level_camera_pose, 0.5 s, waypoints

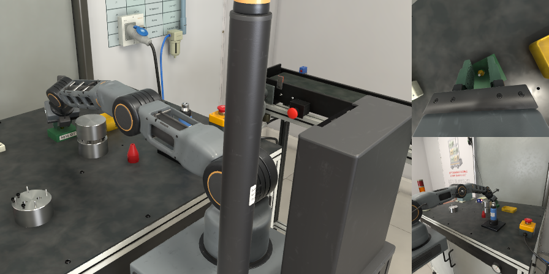R -448 611 1322, -29 75 60, 90 0 44, 29. Base. Camera 660, 1 44 90, 100 -3 0
R388653581471575560590500544029 B500500500

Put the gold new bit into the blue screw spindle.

R388653581471575559590501543000 B501500500
